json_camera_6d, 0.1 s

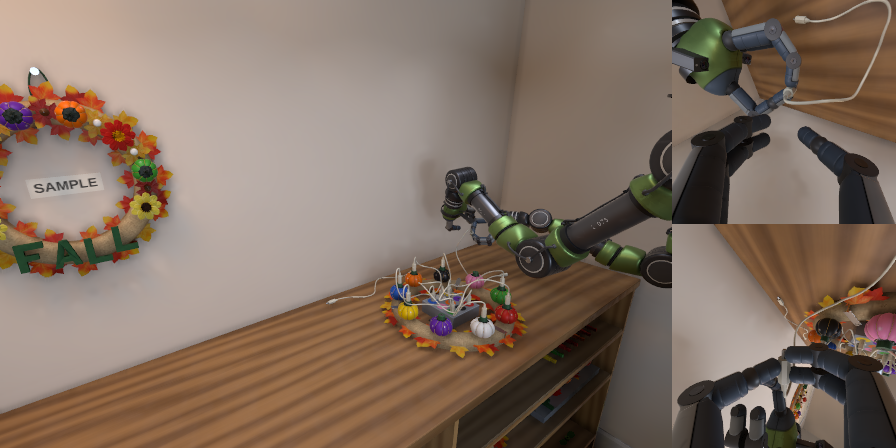R 505 47 1311, -86 47 17, 23 68 -70, 5, tips 0 -11 127, 12 10 129, -12 11 129. L 470 -5 1301, 53 40 75, -71 69 13, 29, tips 0 24 145, 12 -23 146, -12 -22 146. Base. Camera 630, -3 -95 -31
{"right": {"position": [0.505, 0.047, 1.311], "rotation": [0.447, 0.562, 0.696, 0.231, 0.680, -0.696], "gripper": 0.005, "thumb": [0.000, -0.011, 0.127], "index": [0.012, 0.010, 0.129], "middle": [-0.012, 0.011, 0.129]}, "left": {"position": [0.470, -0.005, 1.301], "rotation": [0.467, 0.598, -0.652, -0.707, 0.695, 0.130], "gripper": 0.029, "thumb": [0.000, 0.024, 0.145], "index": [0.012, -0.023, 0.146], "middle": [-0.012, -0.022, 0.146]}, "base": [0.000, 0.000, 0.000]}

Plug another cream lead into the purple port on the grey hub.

{"right": {"position": [0.505, 0.047, 1.311], "rotation": [0.447, 0.562, 0.696, 0.231, 0.679, -0.697], "gripper": 0.000, "thumb": [0.000, -0.004, 0.123], "index": [0.012, 0.004, 0.126], "middle": [-0.012, 0.003, 0.125]}, "left": {"position": [0.490, 0.016, 1.292], "rotation": [0.431, 0.583, -0.689, -0.748, 0.657, 0.088], "gripper": 0.020, "thumb": [0.000, 0.021, 0.145], "index": [0.012, -0.021, 0.146], "middle": [-0.012, -0.020, 0.146]}, "base": [0.000, 0.000, 0.000]}
